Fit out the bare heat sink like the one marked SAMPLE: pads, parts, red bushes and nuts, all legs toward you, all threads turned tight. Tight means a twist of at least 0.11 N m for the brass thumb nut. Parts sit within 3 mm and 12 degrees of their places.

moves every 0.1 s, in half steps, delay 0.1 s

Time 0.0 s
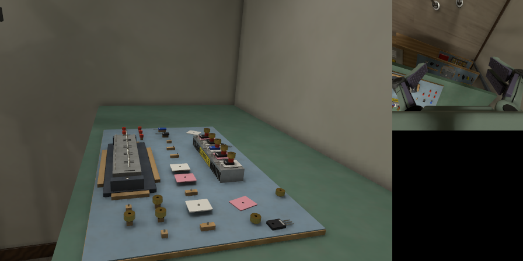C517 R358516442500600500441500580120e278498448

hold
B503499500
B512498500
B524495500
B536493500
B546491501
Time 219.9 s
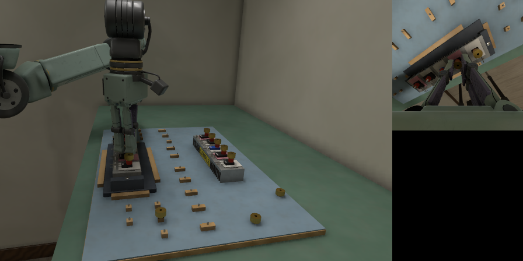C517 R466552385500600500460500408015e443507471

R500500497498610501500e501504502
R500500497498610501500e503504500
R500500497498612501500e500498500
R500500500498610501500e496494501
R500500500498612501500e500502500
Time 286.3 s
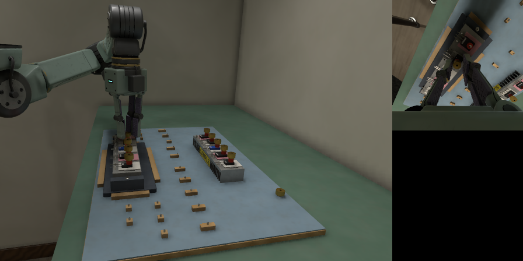C517 R461551407500600500556500583023e422513486

R500500500500390500500
R500500500500390500500
R500500500500390500500e478462492
R500500500500390500500e485476494
R503500500500390500500e496492498
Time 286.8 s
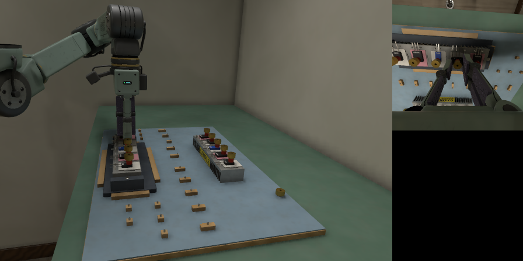C517 R460551407500600500459500591023e414498484

R500498500500390500500e504508502
R500500500500392500500e504510502
R500500500500390500500e499498498
R500500500502390499500e500498500
R500500500502390499500e503502500
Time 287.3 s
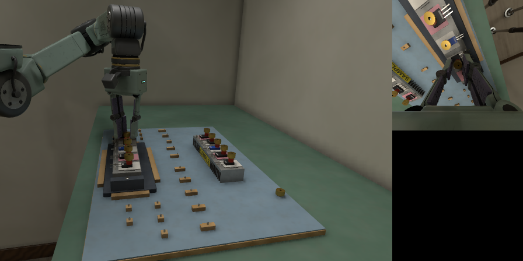C517 R461551407500600500401500514023e414498484

R500500500500390500500e499498498
R500500500500388500500e499498498
R500500500500388500500e500502500
R500500500500388500500e501502502
R500500500500388500500e504506502
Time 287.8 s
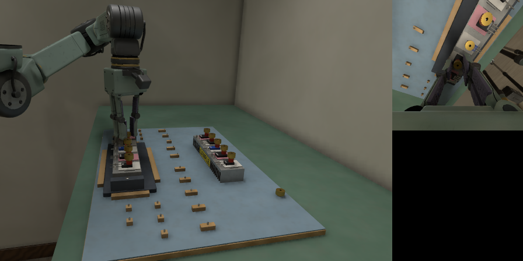C517 R461551407500600500435500424023e414498484

R500500500500388500500e500500500
R500500500500392500500e499498498
R500500500500390500500e500500500
R500500500500388500500e499498498
R500500500500388500500e499498498
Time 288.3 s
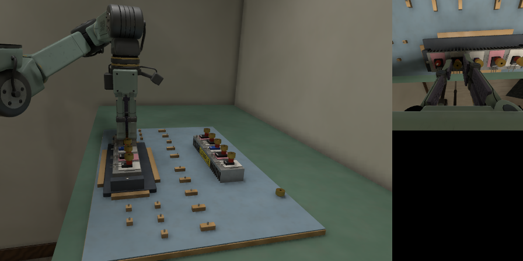C517 R461551407500600500531500405023e414498484

R500500500501388502500e503502500
R500500500501390502500e502498499
R500500500500388500500e495490497
R500498500502388499500e484470493
R500500500500436500487e496492498
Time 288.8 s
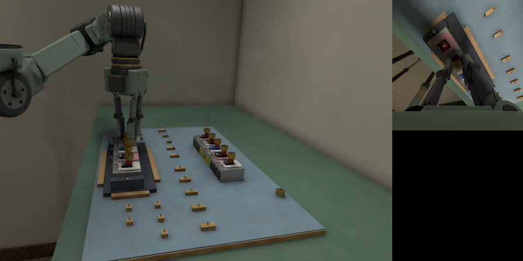C517 R461551407500600500597500476023e413497484

R500500500500524500500
R500500500500588500500e531558513
R500500500500608500500
R500502500500610500500e528550506
R500500500500610500500e514522501
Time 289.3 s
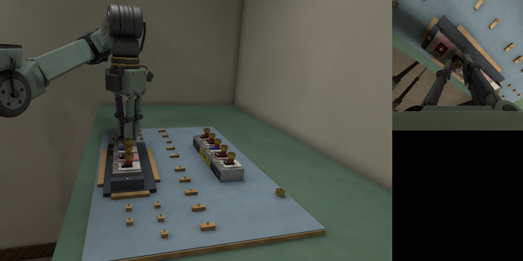C517 R461551407500600500578500437023e417504485

R500500500500610500500e500498500
R502500499500610500500e500494497
R500500500500610500500e503506500
R500500500500612500493e500500500
R500500500500612500500e497494500
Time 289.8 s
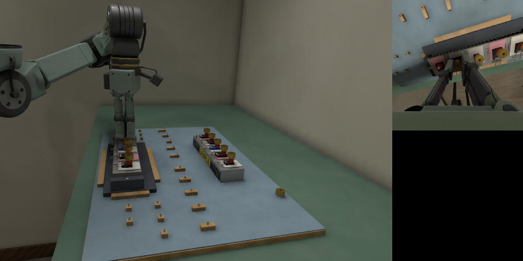C517 R460551407500600500489500401016e419507486

R500500500498612501500e500500500
R500500500498612501500e498500501
R500500500500610500500e503506500
R500500500500610500500e501504502
R500500500500610500500e496490498
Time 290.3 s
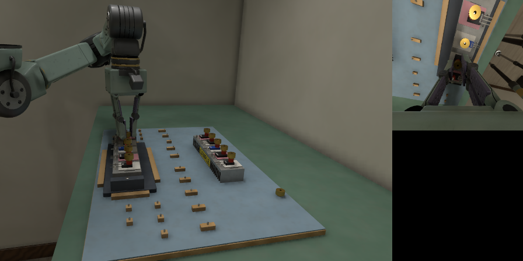C517 R461551407500600500409500458016e419507486

R500498500500610500500e498498501
R500498500498612501500e500500500
R500498500498612501500e501504502
R500498500500610500500e500502503
R500498500500610500500e499494498
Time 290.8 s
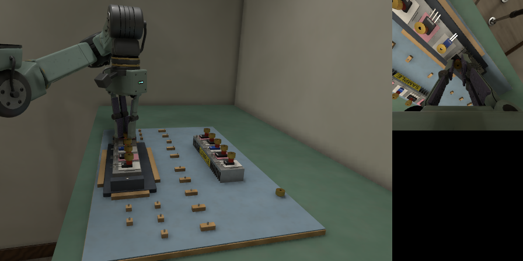C517 R461551407500600500417500555016e419507486

R500498500500610500500e500498500
R500498500500610500500e501506504
R501498502500612500500e498498501
R501498502500614500500e497498503
R501498502499612498500e498504501
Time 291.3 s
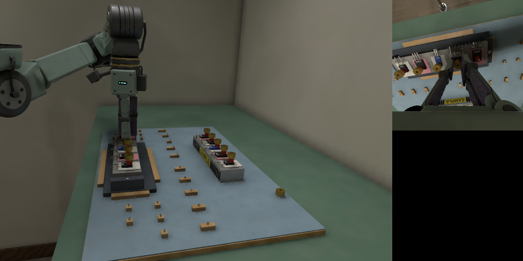C517 R460551407500600500503500600016e419507486

R501498502499610498500e511524501
R501498502500608500500
R501498502500586500500
R501498502500542500500
R501498502500512500500
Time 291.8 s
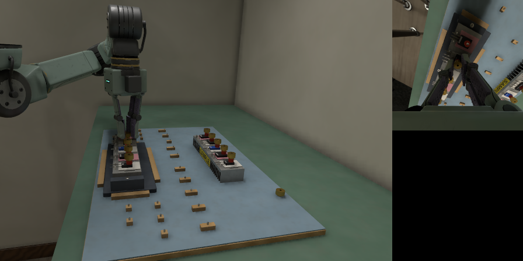C517 R460552407500600500580500561016e423515486

hold
hold
R501498502500498500510
R501500502500498500507
hold
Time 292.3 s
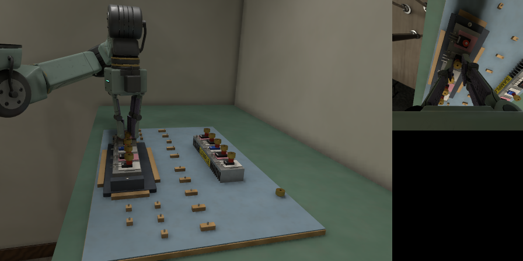C517 R461551407500600500581500559020e423516486

R500502500500500500500
R499500498500476500500
R499500498500432500500e476458502
R500500500500400500500
R500498500500392500500
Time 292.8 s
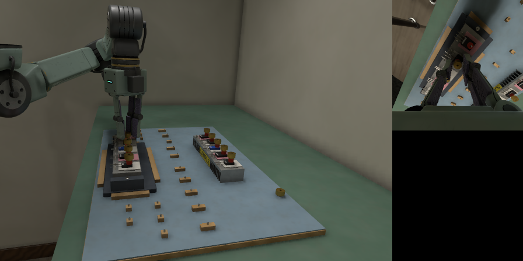C517 R460552407500600500558500582023e421512486

R500500500500390500500
R500500500500388500500
R500500500500386500500e482468494
R500498500500388500500e492486496
R502500499500390500500e497496500
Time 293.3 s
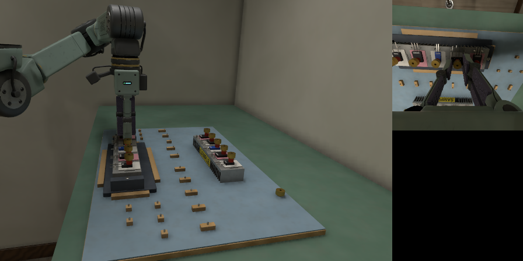C517 R460552407500600500461500592023e414498484

R500500500500388500500e500502500
R500500500502388499500e505510503
R500500500502388499500e500498500
R500500500500388500500e497496500
R500500500500388500500e501506502
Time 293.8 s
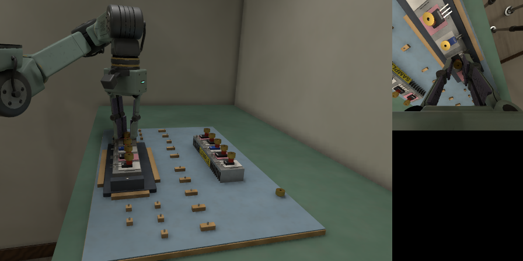C517 R460551407500600500401500515023e414498484

R501500502500390500500e497498500
R500500500500388500500e497496500
R500498500500388500500e503504500
R500500500500390500500e499498498
R500500500500390500500e499498498
